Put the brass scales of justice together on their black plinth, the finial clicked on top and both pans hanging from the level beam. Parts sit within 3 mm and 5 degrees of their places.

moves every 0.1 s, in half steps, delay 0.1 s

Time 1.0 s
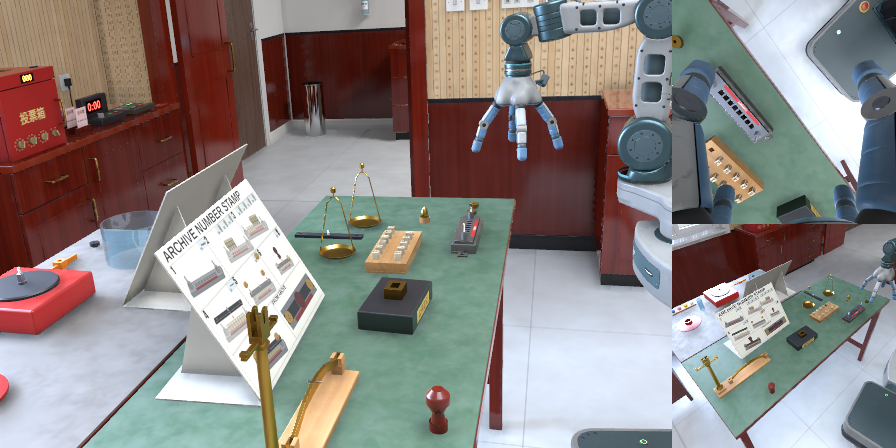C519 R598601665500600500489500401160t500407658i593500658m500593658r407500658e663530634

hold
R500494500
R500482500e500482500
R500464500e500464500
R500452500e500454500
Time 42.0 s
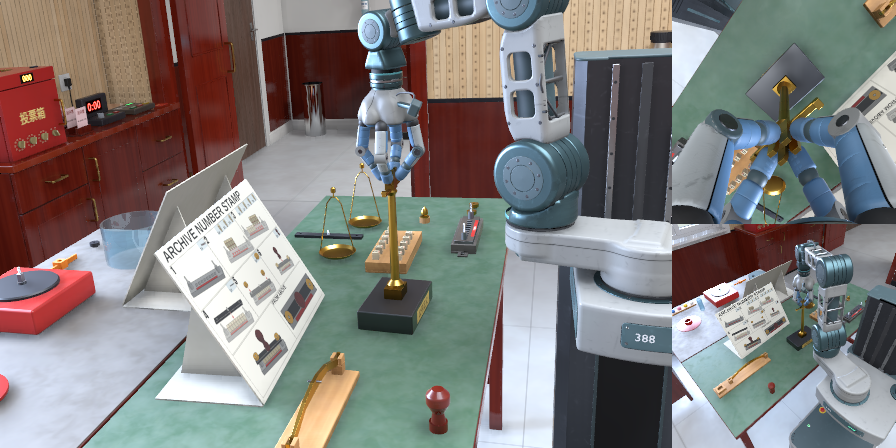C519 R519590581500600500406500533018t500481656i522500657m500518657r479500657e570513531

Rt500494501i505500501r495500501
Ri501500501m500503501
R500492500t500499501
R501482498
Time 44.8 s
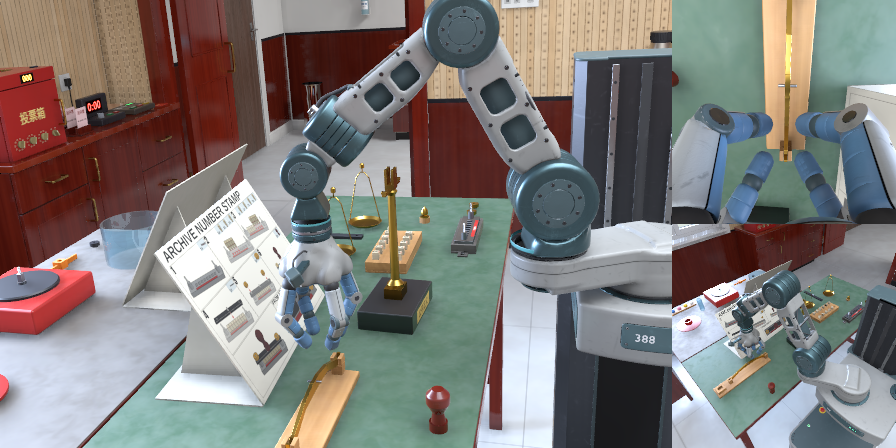C519 R485633504501600500451501587038t500472658i529500658m500529658r471500658e538521499

R500512500
hold
R500500500
hold
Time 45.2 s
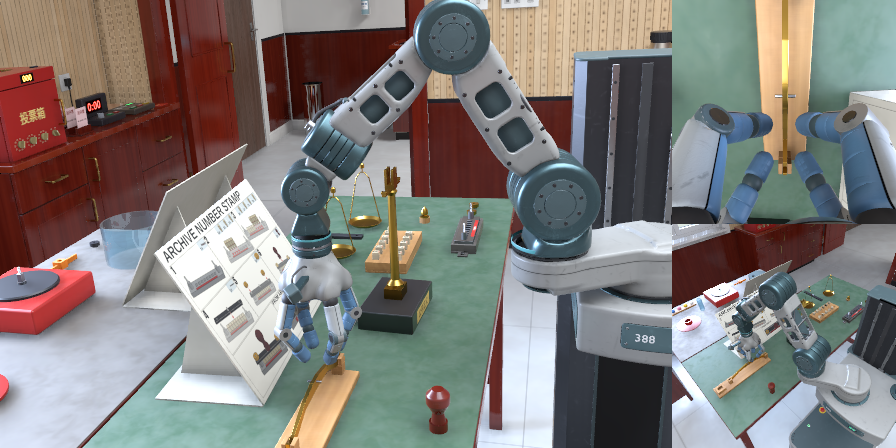C519 R484637503500600500452500588038t500472658i529500658m500529658r471500658e536522499

R500502500
R502510501
R502520501
R499532502
R499540502t500506500i494500500m500494500r506500500
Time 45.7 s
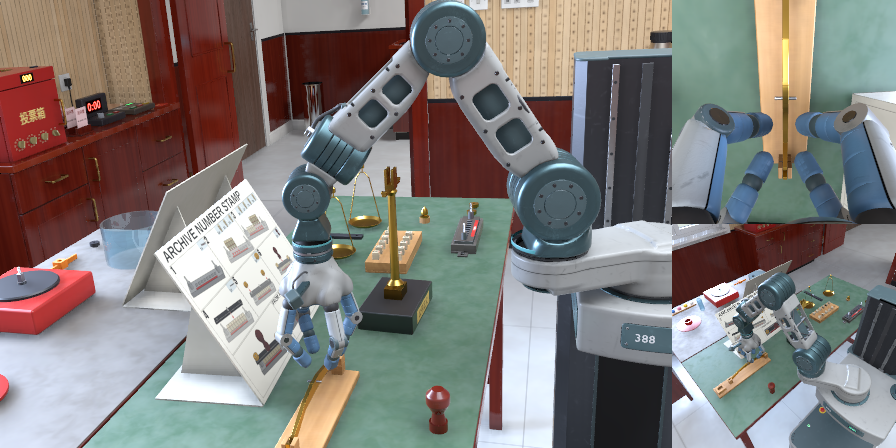C519 R485640503500600500452500587038t500472658i529500658m500529658r471500658e535523499

R500536500t500513500i488500500m500488500r512500500
R500526500500500500500t500513500i488500500m500487500r512500500
R500512500i488500500m500488500r512500500
R500504500t500508496i487500494m500487494r513500494
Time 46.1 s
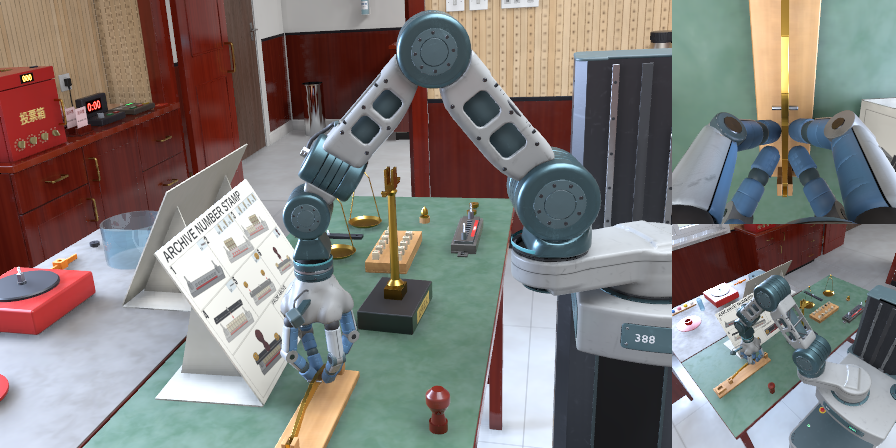C519 R484647503501600500452500587015t500484658i518500658m500518658r482500658e530526499

Rt500518489i474500483m500474483r526500483
Rt500527480i462500468m500462468r538500469
Rt500528480i461500466m500460466r539500467
Ri462500468m500462467r538500468
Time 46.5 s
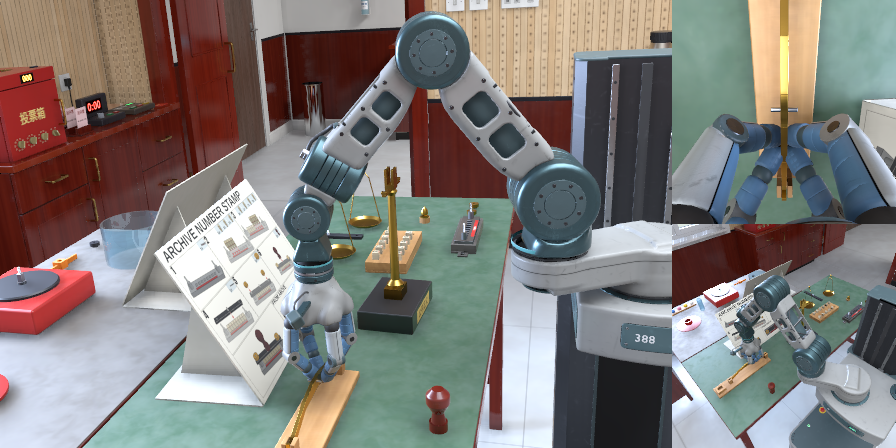C519 R484647503500600500452500587006t500488655i513500656m500513656r488500656e530527499

Rt500526481m500462468
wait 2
R500488500
R502476501
R502454501
R502436504
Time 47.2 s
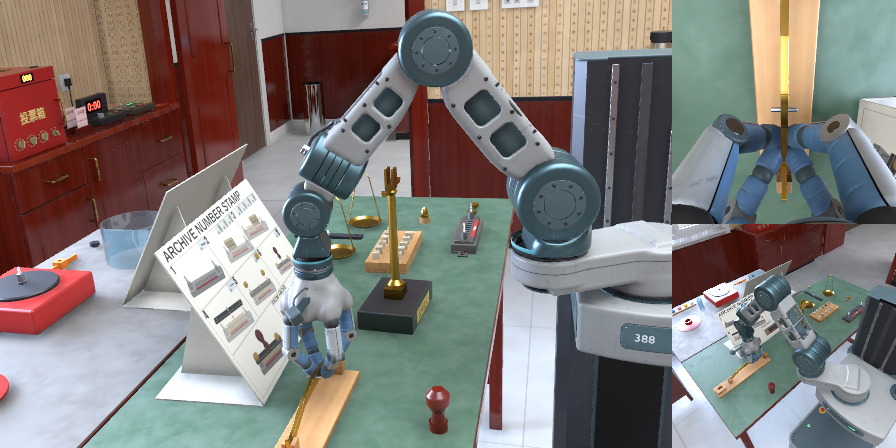C519 R484645503500600500452500587006t500488655i513500656m500513656r488500656e531525499

R505424516
R509420534
R513426555498502499500
R518434572
